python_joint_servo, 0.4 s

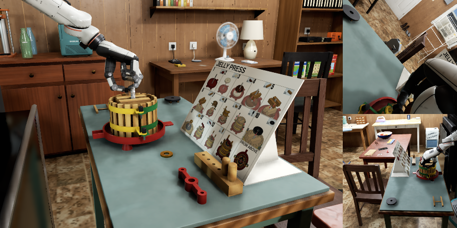R joints -15 -7 129 -62 37 45, 557 32 163, 4 -27 -96, 99 -9 7, 1, tips 25 49 154, 26 80 157, 9 63 91, -15 59 82, -31 59 74. Torso joints 400. Base. Camera 225 -959 414, 44 84 -31, 89 -46 0
arm.servo_j([-0.258, -0.124, 2.258, -1.085, 0.652, 0.791])
arm.gripper.move(0.001)
arm.move_thumb(0.025, 0.049, 0.154)
arm.move_index(0.026, 0.080, 0.157)
arm.move_middle(0.009, 0.063, 0.091)
arm.move_ring(-0.015, 0.059, 0.082)
arm.move_little(-0.031, 0.059, 0.074)
torso.move(0.400)
base.move(0.000, 0.000, 0.000)

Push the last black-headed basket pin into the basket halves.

arm.servo_j([-0.260, -0.110, 2.270, -1.114, 0.637, 0.836])
arm.gripper.move(0.000)
arm.move_thumb(0.027, 0.053, 0.153)
arm.move_index(0.027, 0.077, 0.156)
arm.move_ring(-0.015, 0.060, 0.081)
arm.move_little(-0.030, 0.058, 0.075)
